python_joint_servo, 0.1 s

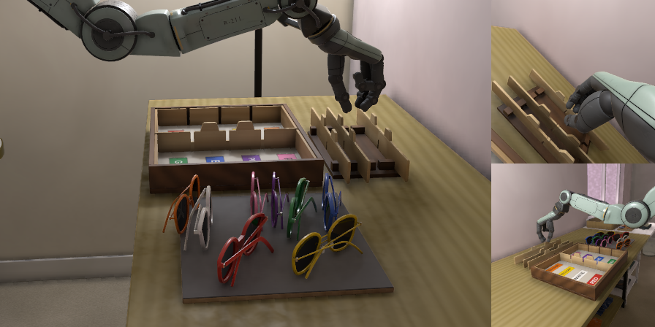R joints 6 43 64 11 -66 -18, 856 -30 110, 9 0 -100, 98 18 9, 14, tips 20 40 149, 30 72 150, 8 73 150, -14 48 79. Torso joints 601. Base. Camera 426 -1301 467, 15 93 -35, 99 -16 0
arm.servo_j([0.112, 0.749, 1.116, 0.200, -1.154, -0.308])
arm.gripper.move(0.014)
arm.move_thumb(0.020, 0.040, 0.149)
arm.move_index(0.030, 0.072, 0.150)
arm.move_middle(0.008, 0.073, 0.150)
arm.move_ring(-0.014, 0.048, 0.079)
torso.move(0.601)
base.move(0.000, 0.000, 0.000)

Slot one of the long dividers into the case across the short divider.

arm.servo_j([0.084, 0.841, 0.937, 0.082, -1.055, -0.129])
arm.gripper.move(0.013)
arm.move_thumb(0.020, 0.039, 0.149)
